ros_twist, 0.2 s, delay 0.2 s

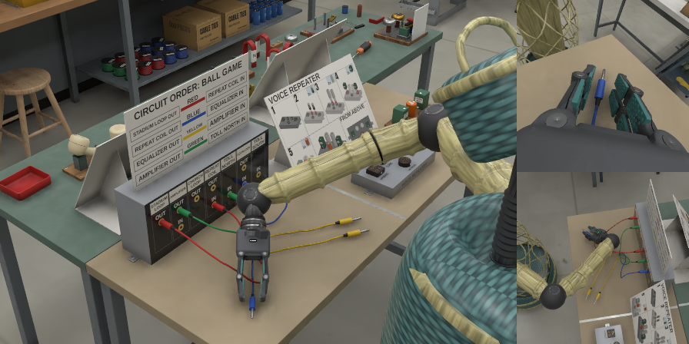R 621 -12 34, -61 55 -57, 67 75 1, 36. Camera -275 743 1139, 63 -55 -55, -66 -75 0

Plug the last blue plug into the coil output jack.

twist: {linear: {x: 0.000, y: 0.000, z: 0.000}, angular: {x: 0.00, y: 0.00, z: 0.00}}
gripper: {position: 0.036}
